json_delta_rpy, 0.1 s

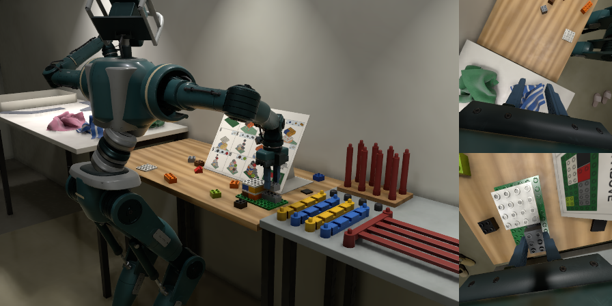R 297 -425 64, -1 0 -100, 100 -4 -1, 30. L 285 501 322, 9 -33 -94, -97 -24 -1, 40. Base. Camera -785 -1367 584, 66 70 -28, 73 -69 -1

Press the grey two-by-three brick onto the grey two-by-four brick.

{"right": {"position": {"x": 0.2, "y": 0.2, "z": -2.0}, "grip": 0.00}}
